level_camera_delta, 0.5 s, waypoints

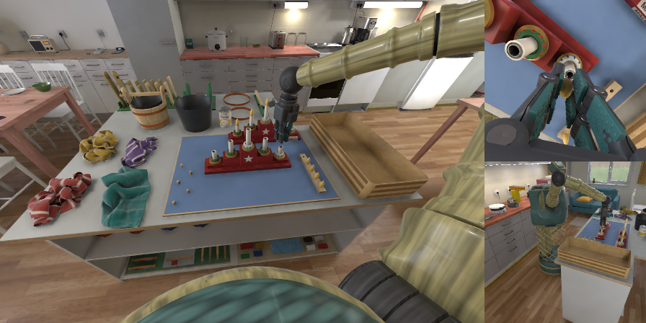R 168 430 618, 0 100 1, 89 0 46, 14. Base. Head -20 43. Camera 592, 0 68 73, 100 0 0

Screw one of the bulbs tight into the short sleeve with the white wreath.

R506526503500480500496 B500500500
